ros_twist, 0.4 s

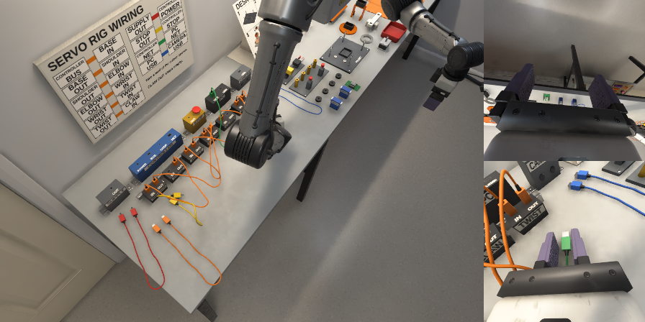R -69 -138 805, -71 57 -41, 63 78 0, 25. L 403 198 944, 0 0 -100, 0 -100 0, 94. Base. Camera 340 -798 1760, -32 40 -86, 79 62 0

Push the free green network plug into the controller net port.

right_twist: {linear: {x: 0.000, y: 0.000, z: 0.001}, angular: {x: 0.00, y: 0.00, z: 0.00}}
right_gripper: {position: 0.001}
left_twist: {linear: {x: 0.000, y: 0.000, z: 0.000}, angular: {x: 0.00, y: 0.00, z: 0.00}}
left_gripper: {position: 0.094}
cmd_vel: {linear: {x: 0.000, y: 0.000}, angular: {z: 0.000}}
